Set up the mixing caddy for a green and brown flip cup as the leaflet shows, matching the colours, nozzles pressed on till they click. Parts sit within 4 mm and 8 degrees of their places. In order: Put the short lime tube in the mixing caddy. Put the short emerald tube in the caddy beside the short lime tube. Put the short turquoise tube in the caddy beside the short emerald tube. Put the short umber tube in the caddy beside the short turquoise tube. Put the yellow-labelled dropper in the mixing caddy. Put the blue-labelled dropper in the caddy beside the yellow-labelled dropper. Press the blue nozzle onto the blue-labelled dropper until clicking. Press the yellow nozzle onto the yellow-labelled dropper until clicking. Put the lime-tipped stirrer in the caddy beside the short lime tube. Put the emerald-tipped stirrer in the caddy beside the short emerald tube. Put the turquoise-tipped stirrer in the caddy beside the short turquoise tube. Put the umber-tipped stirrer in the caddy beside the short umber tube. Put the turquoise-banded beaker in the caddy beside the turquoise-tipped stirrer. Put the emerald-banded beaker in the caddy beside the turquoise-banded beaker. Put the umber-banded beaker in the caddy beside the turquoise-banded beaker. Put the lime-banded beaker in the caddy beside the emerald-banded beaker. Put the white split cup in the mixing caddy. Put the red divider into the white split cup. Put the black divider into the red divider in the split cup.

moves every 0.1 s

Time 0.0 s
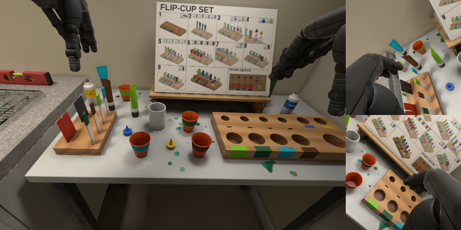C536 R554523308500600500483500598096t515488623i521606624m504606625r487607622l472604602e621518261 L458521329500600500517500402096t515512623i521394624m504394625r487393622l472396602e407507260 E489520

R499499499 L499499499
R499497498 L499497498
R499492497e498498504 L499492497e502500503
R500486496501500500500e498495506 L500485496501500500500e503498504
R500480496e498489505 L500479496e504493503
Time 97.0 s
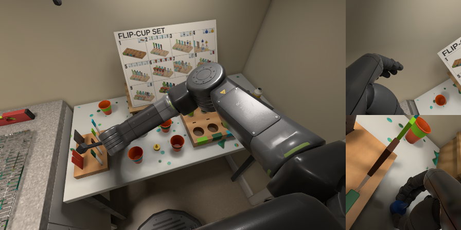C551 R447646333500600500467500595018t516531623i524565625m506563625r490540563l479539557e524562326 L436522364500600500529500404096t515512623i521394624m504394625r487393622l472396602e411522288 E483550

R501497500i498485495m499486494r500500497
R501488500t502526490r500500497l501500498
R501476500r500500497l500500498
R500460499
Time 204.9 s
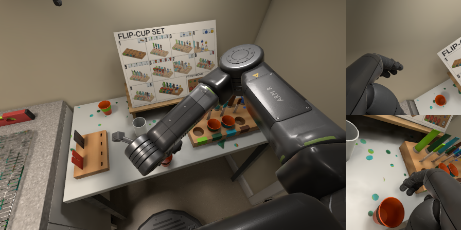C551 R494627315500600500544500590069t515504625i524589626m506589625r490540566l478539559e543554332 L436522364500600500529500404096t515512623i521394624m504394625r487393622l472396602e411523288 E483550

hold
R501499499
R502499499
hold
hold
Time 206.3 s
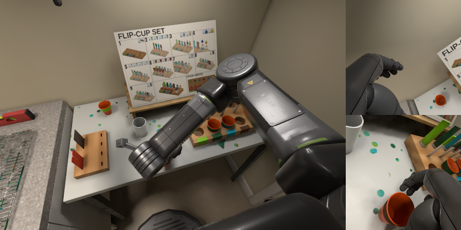C551 R494636315500600500544500590069t515504625i524589626m506589625r490540566l478539559e543559331 L436522364500600500529500404096t515512623i521394624m504394625r487393622l472396602e411523288 E483550

Rt500504500i500496500m500495500
Ri500495500m500495500
Rt500504500i500495500m500495500
Rt500504500i500495500m500495500
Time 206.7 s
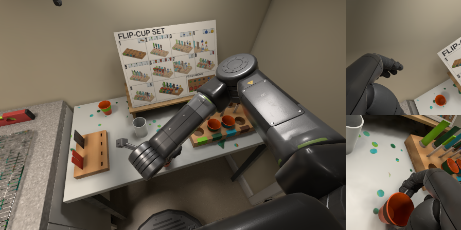C551 R494636315500600500544500590059t515509625i524583626m506582625r490540566l478539559e543559331 L436522364500600500529500404096t515512623i521394624m504394625r487393622l472396602e411523288 E483550

Rt500504500i500495500m500495500
Rt500504500i500495500m500495500
Rt500504500i500495500m500495500
Rt500504500i500495500m500495500
Rt500499500i500495500m500501500
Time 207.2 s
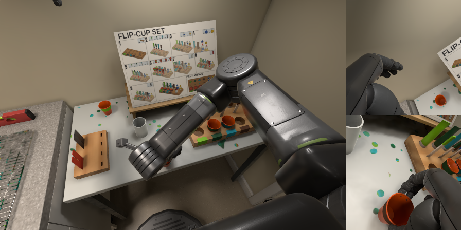C551 R494636315500600500544500590048t515512625i524576626m506576625r490540566l478539559e543559331 L436522364500600500529500404096t515512623i521394624m504394625r487393622l472396602e411523288 E483550

Rt500502500i500499500m500499500
Rt500508499i499498499m500497499r500500499l501500499
Rt501513499i499496499m500495499r500500497l501500497
Ri499495499m500495499
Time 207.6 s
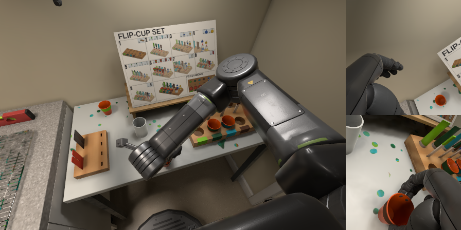C551 R494636315500600500544500590046t515514624i524576625m506576625r490540565l479539558e543559331 L436522364500600500529500404096t515512623i521394624m504394625r487393622l472396602e411523288 E483550

Rt501512499i500493500m500493499r500500497l501500497
Ri500493499r500500497
R500498499r500500497l500500498
R500490499r500500497l500500498
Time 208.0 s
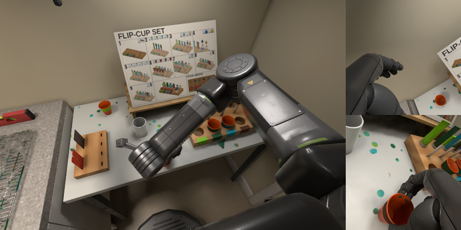C551 R494636315500600500544500590045t515514625i524574625m507575625r491540561l479539555e543559331 L436522364500600500529500404096t515512623i521394624m504394625r487393622l472396602e411523288 E483550

R500479499e501485502
R501463499500501500500t501512498r500501497l500501498e503474503
R503453500500502499500e501459502
R513450506e511445501
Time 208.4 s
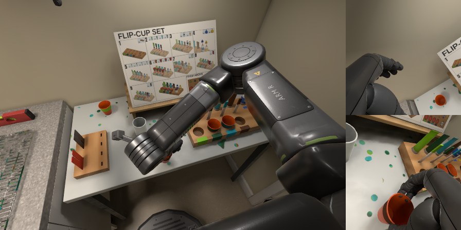C551 R494623315500600500545500589045t515514624i524574625m507574625r491540558l479540552e543550332 L436522364500600500529500404096t515512623i521394624m504394625r487393622l472396602e411523288 E483550

R524456513500502500500r499501499l500501499e526444498
R539471520500502500500e547461497
R547486524500502500500e561480496
R553497527500502500500r500501499l500501499e567493492
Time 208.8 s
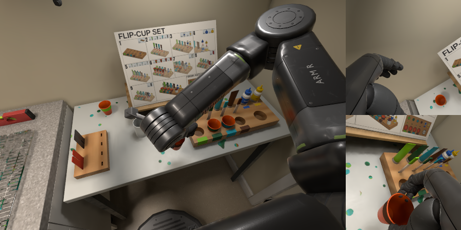C551 R507611322500600500547500588045t515514624i524574625m507574625r490541557l478541551e559534331 L436522364500600500529500404096t515512623i521394624m504394625r487393622l472396602e411523288 E483550

R552498527500502500500
R552499527500502499500
R552499527500502499500
R552499527500502500500
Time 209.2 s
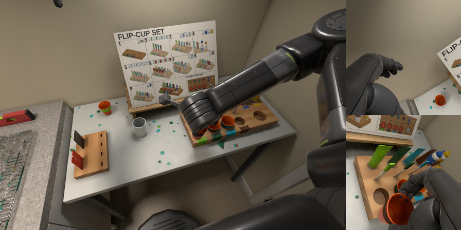C551 R527612333500600500550500587045t515514624i524574625m507574625r490542556l478542550e585534324 L435523364500600500529500404096t515512623i521394624m504394625r487393622l472396602e410523288 E483550

R552499527501502500500
R551499527501502500500
R551499527e552516460
R551499527500502500500e546518459
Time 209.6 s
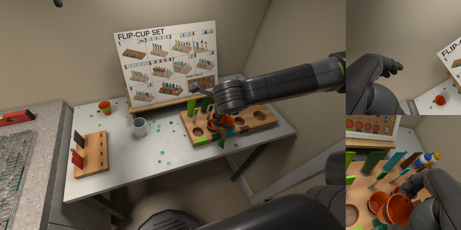C551 R547612344500600500552500586045t515514624i524574625m507574625r490542556l478542550e608537310 L435523364500600500529500404096t515512623i521394624m504394625r487393622l472396602e410523288 E483550

R551499527
R551499527501502499500
R549501526501502499500
R542512522501502500500
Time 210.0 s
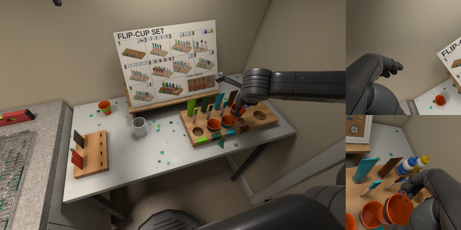C551 R567612355500600499554500584045t515514624i524574625m507574625r490542556l478542550e620543296 L435522364500600500529500404096t515512623i521394624m504394625r487393622l472396602e410523288 E483550

R534523518501502500500
R521527510
R509522504
R501513500
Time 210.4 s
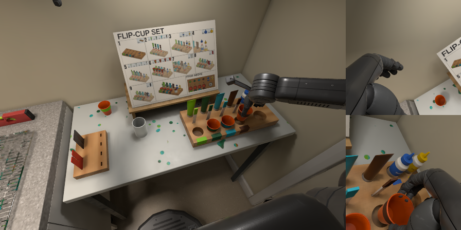C551 R577621360500600500555500583045t515514624i524574625m507574625r490542556l478542550e622546293 L435522364500600500529500404096t515512623i521394624m504394625r487393622l472396602e410523288 E483550

hold
R499499498500501500500
hold
hold
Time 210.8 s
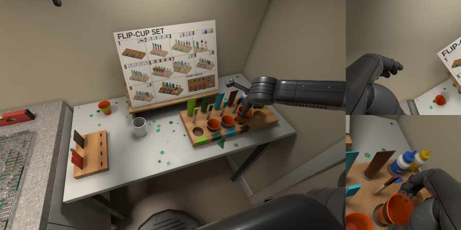C551 R577623360500600500556500583045t515514624i524574625m507574625r490542556l478542550e622546293 L435522364500600500529500404096t515512623i521394624m504394625r487393622l472396602e410523288 E483550

hold
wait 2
R498498499
hold
hold
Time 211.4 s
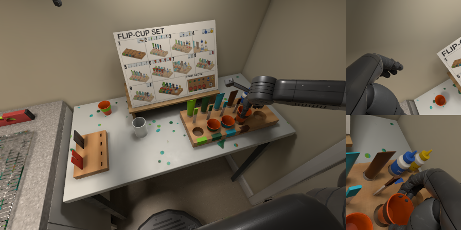C551 R577623360500600500556500583045t515514624i524574625m507574625r490542556l478542550e622546294 L435522364500600500529500404096t515512623i521394624m504394625r487393622l472396602e410523288 E483550

hold
R499501499500500499500
R500504499500500498500
R500505499
R500505499
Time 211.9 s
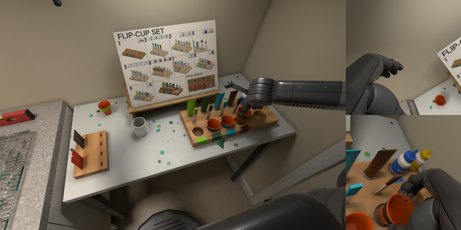C551 R577624360502600500556499583045t515514624i524574625m507574625r490542556l478542550e621546295 L435522364500600500529500404096t515512623i521394624m504394625r487393622l472396602e410523288 E483550

R499505499
R499507499
R499509499
R499511498500500499500
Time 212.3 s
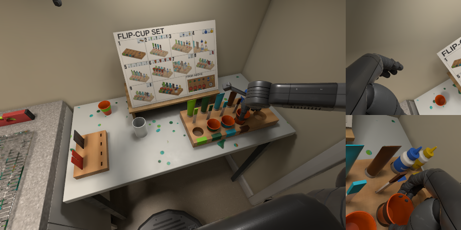C551 R577627360502600500556499583045t515514624i524574625m507574625r490542556l478542550e620547296 L435522364500600500529500404096t515512623i521394624m504394625r487393622l472396602e410523288 E483550

R500511498
R499511499
R500509499
R499506499
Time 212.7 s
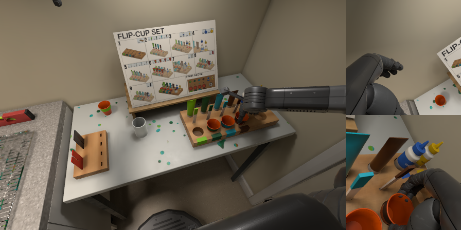C551 R577632360502600499556499583045t515514624i524574625m507574625r490542556l478542550e619548298 L435522364500600500529500404096t515512623i521394624m504394625r487393622l472396602e410523288 E483550

R500503499
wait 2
Rt501509500i499496500m500495499r500501500
Rt500503500i500499500m500498500
Rt500499500i500501500m500501500r500499500
Rt500499500i500501500m500501500r500499500
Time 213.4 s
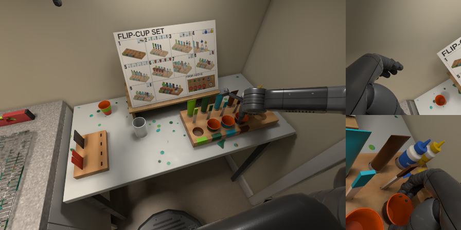C551 R577633360502600500556499583047t515513624i524575625m507575626r490542556l478542550e619548298 L435522364500600500529500404096t515512623i521394624m504394625r487393622l472396602e410523288 E483550

Rt500499500i500502500m500502500
Rt500498500i500502500m500502500
Rt500495500i500507500m500507500r500500501l500499501
Rt500494500i500509500m500509500r500499504l500499503
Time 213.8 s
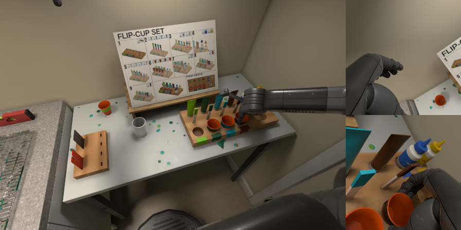C551 R577633360502600499556499583053t515510624i524579625m507579626r490542556l478542551e619548298 L435522364500600500529500404096t515512623i521394624m504394625r487393622l472396602e410523288 E483550

Rt500497500l501497504
Rr500499506l501498505
R499497499l500499503
R499489499r500500504l500500502
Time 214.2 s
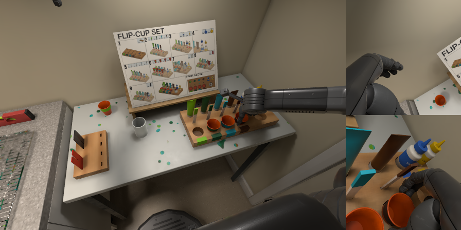C551 R577633360502600499556499583063t515507624i524586625m507586626r490540563l478539556e619548298 L435522364500600500529500404096t515512623i521394624m504394625r487393622l472396602e410523288 E483550

R500479499l500500502
R500467498r500500502
R499457498l501500502
R499451499
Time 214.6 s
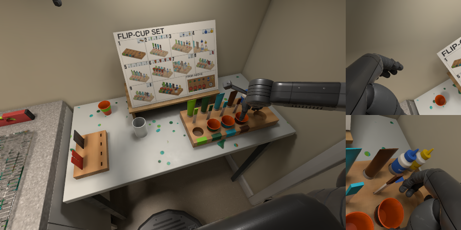C551 R577622360502600500556499583063t515507624i524586625m507586626r490540565l479539558e621546294 L435522364500600500529500404096t515512623i521394624m504394625r487393622l472396602e410523288 E483550

R499452500l500500501
R499461499l500500501
R499473499
R499485499
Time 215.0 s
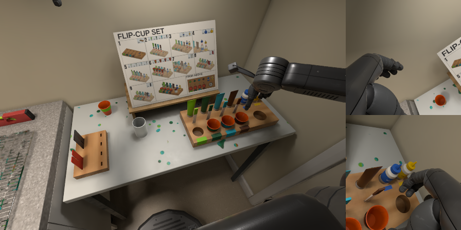C551 R577607360502600500556499583063t515507624i524586625m507586626r490540566l479539560e623545291 L435522364500600500529500404096t515512623i521394624m504394625r487393622l472396602e410523288 E483550

hold
hold
hold
B501500500
B508501500
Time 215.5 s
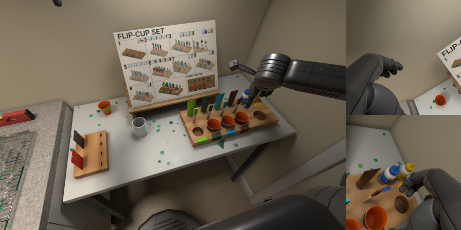C551 R577606360502600499556499583063t515507624i524586625m507586626r490540566l479539560e623545291 L435522364500600500529500404096t515512623i521394624m504394625r487393622l472396602e410523288 E483550

B522502501
B535503501
R497501505 B542503502
R497502506499500500500 B540503502
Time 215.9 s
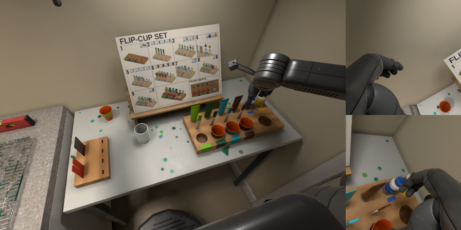C550 R577606361502600500556499583063t515507624i524586625m507586626r490540566l479539560e623545293 L435522365500600500529500404096t515512623i521394624m504394625r487393622l472396602e410523289 E483550

B530502501
B515501500
hold
hold
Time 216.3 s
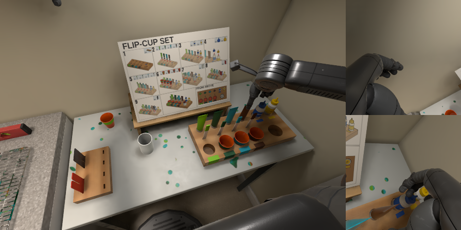C551 R578606358502600499556500583063t515507624i524586625m507586626r490540566l479539560e625545287 L436523362500600500529500404096t515512623i521394624m504394625r487393622l472396602e410523285 E483550

hold
hold
hold
hold
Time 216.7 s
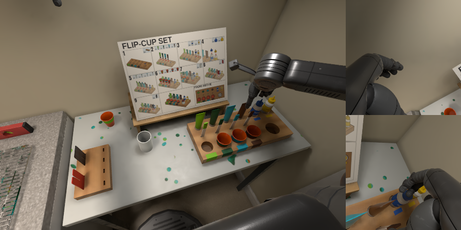C551 R577606360502600499556499583063t515507624i524586625m507586626r490540566l479539560e623545291 L435522364500600500529500404096t515512623i521394624m504394625r487393622l472396602e410523288 E483550

R499498499
hold
hold
hold
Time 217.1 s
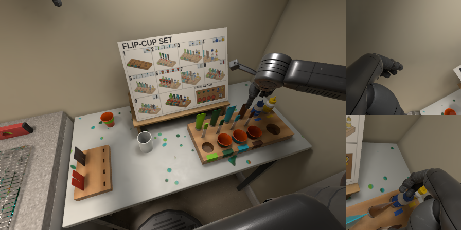C551 R577606360502600499556499583063t515507624i524586625m507586626r490540566l479539560e624545291 L435522364500600500529500404096t515512623i521394624m504394625r487393622l472396602e410523288 E483550

R494491498500498500500t500498500i500502500m500502500
R487484496500495500500t500497500i500504500m500504500
R471486490500492500500
R456495484500489500500
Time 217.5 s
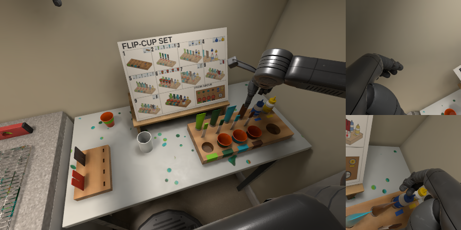C551 R572602359502600500551499586069t515505624i524589625m507589626r490540566l479539560e623544291 L435522364500600500529500404096t515512623i521394624m504394625r487393622l472396602e410523288 E483550

R444502479500487500500
R442505479500487500500e477492531
R441506479500487500500e473490534
R441506479500487501500e468490535
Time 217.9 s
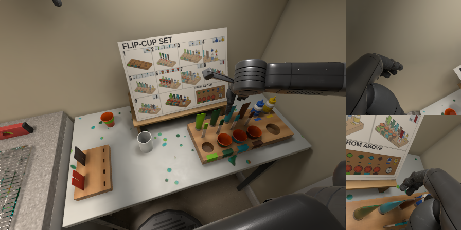C551 R551604351502600500536499593070t515504624i524589625m507590626r490540566l479539560e615541303 L435522364500600500529500404096t515512623i521394624m504394625r487393622l472396602e410523288 E483550

R441505479500487501500
R441505479500487501500
R442505479500487500500
R442506479500487500500e451497533
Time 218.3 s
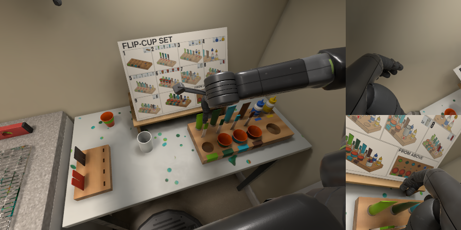C551 R528606344502600501519499598070t515504624i524589625m507590626r490540566l479539560e599539317 L435522364500600500529500404096t515512623i521394624m504394625r487393622l472396602e410523288 E483550

R441505479500487501500e448497529
R441505480500487501500e448498526
R442507479499487500500e447504522
R441503480500486501500e443502517
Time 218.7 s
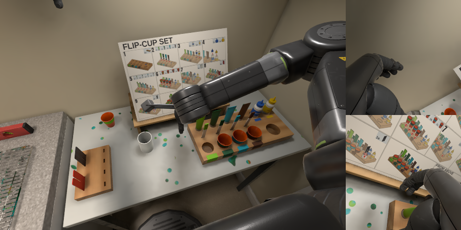C551 R505610336501600501501499600070t515504624i524589625m507590626r490540566l479539560e578539328 L435523364500600500529500404096t515512623i521394624m504394625r487393622l472396602e410523288 E483550

R442507480500487500500e445507515
R441504484500487501500e446505510
R440504491500487501500e448505505
R440506497500486501500e452505502
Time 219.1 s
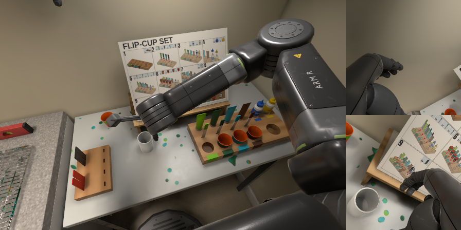C551 R482611330501600500483500599070t515504624i524589625m507590626r490540566l479539560e557541332 L436522364500600500529500404096t515512623i521394624m504394625r487393622l472396602e410523288 E483550

R440505506500487501500
R442504514500487501500
R445503524500487501500
R448503531500486501500e471507496
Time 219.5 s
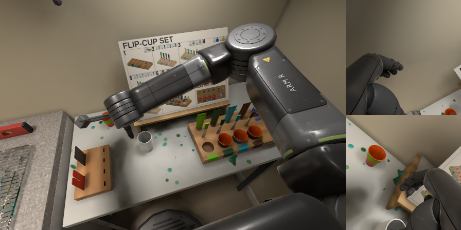C551 R459613335501600500466501594070t515504624i524589625m507590626r490540566l479539560e541543332 L436522364500600500529500404096t515512623i521394624m504394625r487393622l472396602e411523288 E483550

R452503537500487501500e473504495
R454502540501487501500
R456502542501487501500
R458504542501487501500
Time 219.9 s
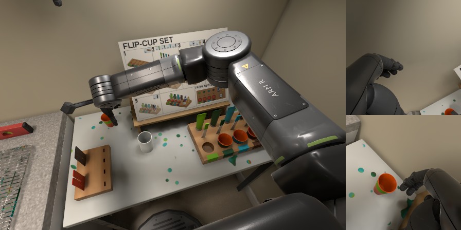C551 R440615349501600499450501586070t515504624i524589625m507590626r490540566l479539560e529546329 L436522364500600500529500404096t515512623i521394624m504394625r487393622l472396602e411523288 E483550

R463514538501487502500
R470524531501488502500e474540487
R484529519501491501500e484542489
R495525510501494501500e494535492
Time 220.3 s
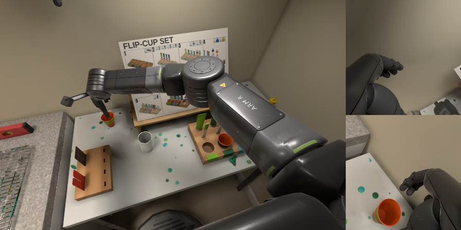C551 R428623361501600499437501577070t515504624i524589625m507590626r490540566l479539560e519559324 L436523364500600500529500404096t515512623i521394624m504394625r487393622l472396602e411523288 E483550

R501515504e499518497
Re501509499
hold
R502498500500500500500
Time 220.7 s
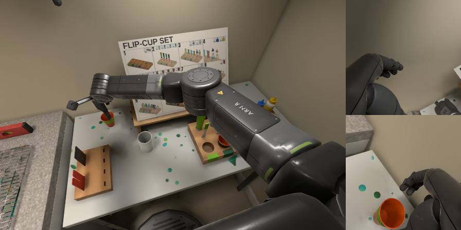C551 R427627362500600500435500576070t515504624i524589625m507590626r490540566l479539560e519563324 L436522364500600500529500404096t515512623i521394624m504394625r487393622l472396602e411523288 E483550

hold
hold
hold
hold
R502499499
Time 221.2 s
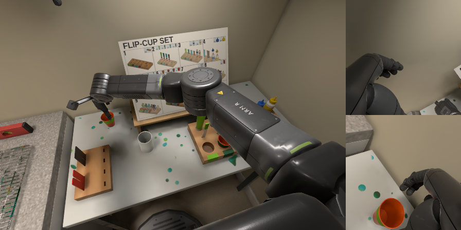C551 R427627362500600500435500576070t515504624i524589625m507590626r490540566l479539560e519563324 L436522364500600500529500404096t515512623i521394624m504394625r487393622l472396602e411523288 E483550

R503499499
hold
hold
hold
R501507499e499510497
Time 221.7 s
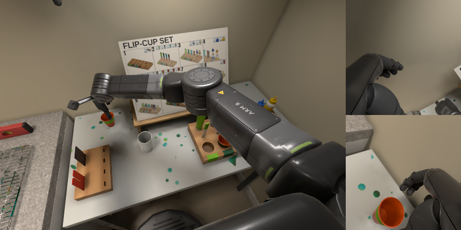C551 R428627362500600500435500576070t515504624i524589625m507590626r490540566l479539560e520563324 L436522364500600500529500404096t515512623i521394624m504394625r487393622l472396602e411523288 E483550

R501516499e498518494
R501522499
R501519500
R501512500
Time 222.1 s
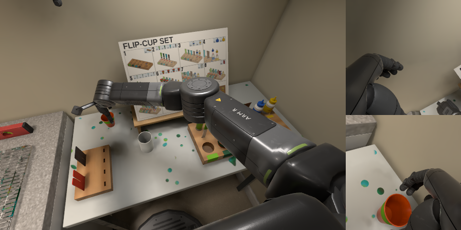C551 R428634363500600500435500576070t515504624i524589625m507590626r490540566l479539560e519569322 L436523364500600500529500404096t515512623i521394624m504394625r487393622l472396602e411523288 E483550

hold
R501499499
Rt500503500i499497500m499497500
Rt500505500i499495500m499495500
Rt500505500i500495500m500495500
